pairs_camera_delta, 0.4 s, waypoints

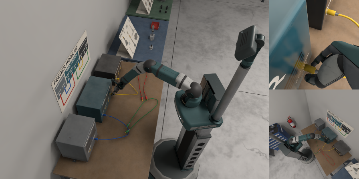R -198 43 1993, -58 75 31, 19 -25 95, 12, tips 15 30 124, 15 68 126, 7 45 64. Base. Camera 2438, 4 -66 -75

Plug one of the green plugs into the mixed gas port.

position x=+2 y=-3 z=-1 rotation rx=-0.1 ry=-0.1 rz=+0.0 grip=+10 thumb thumb_x=+0 thumb_y=-10 thumb_z=+0 index index_x=+0 index_y=+4 index_z=-1 middle middle_x=+0 middle_y=-1 middle_z=+9 | base forward=+0 left=+0 turn_left=+0.0
